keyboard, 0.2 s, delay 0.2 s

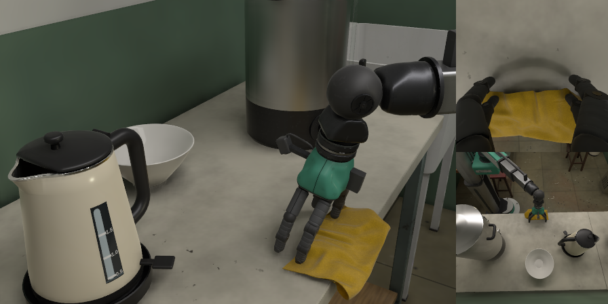R 120 461 653, -18 98 13, 55 -1 84, 122, tips 18 -69 147, 18 69 147, -18 67 147, -18 -69 146. Camera 479, -1 44 90, 100 3 0

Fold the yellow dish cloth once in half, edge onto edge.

> d11 s8
